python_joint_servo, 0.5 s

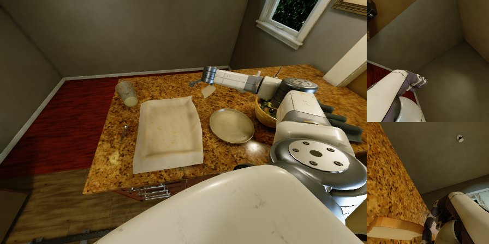R joints 65 62 -75 90 19 -71 53, 637 -516 1100, 6 -54 -84, 92 -29 25, 0, tips 17 35 106, 20 49 107, 6 43 69, -10 41 61, -21 40 55. L joints 16 42 62 139 68 -87 98, 381 432 1468, 81 -58 5, -58 -81 3, 96, tips 15 12 123, 21 -106 124, 4 -106 125, -13 -107 122, -28 -104 102. Torso joints 857. Base. Head -28 52. Camera 116 -36 1562, 54 -29 -79, -47 -88 0
right.servo_j([1.143, 1.087, -1.317, 1.567, 0.336, -1.233, 0.917])
right.gripper.move(0.000)
right.move_thumb(0.017, 0.035, 0.106)
right.move_index(0.020, 0.049, 0.107)
right.move_middle(0.006, 0.043, 0.069)
right.move_ring(-0.010, 0.041, 0.061)
right.move_little(-0.021, 0.040, 0.055)
left.servo_j([0.272, 0.730, 1.088, 2.434, 1.184, -1.518, 1.704])
left.gripper.move(0.096)
left.move_thumb(0.015, 0.012, 0.123)
left.move_index(0.021, -0.106, 0.124)
left.move_middle(0.004, -0.106, 0.125)
left.move_ring(-0.013, -0.107, 0.122)
left.move_little(-0.028, -0.104, 0.102)
torso.move(0.857)
base.move(0.000, 0.000, 0.000)
head.move(-0.490, 0.909)

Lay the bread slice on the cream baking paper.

right.servo_j([1.181, 0.997, -1.343, 1.702, 0.314, -1.246, 0.856])
right.move_thumb(0.017, 0.036, 0.105)
right.move_index(0.020, 0.047, 0.105)
left.servo_j([0.271, 0.727, 1.089, 2.433, 1.184, -1.518, 1.701])
head.move(-0.488, 0.909)
